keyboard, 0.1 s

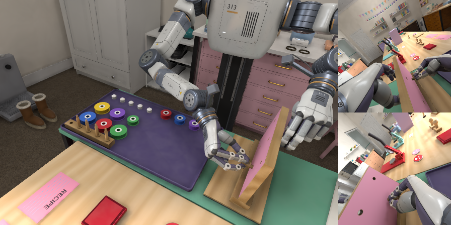R 222 448 390, 84 28 -46, -53 26 -81, 0, tips 14 37 124, 23 46 124, 6 55 125, -10 41 60, -21 40 54. L 317 373 401, -26 95 -18, 45 29 85, 46, tips 15 -16 124, 24 -77 125, 7 -77 125, -10 -40 66, -21 -39 59. Base. Camera 535, 3 60 80, 100 -6 0

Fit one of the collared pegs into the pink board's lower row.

R> d2 s1 L> x1
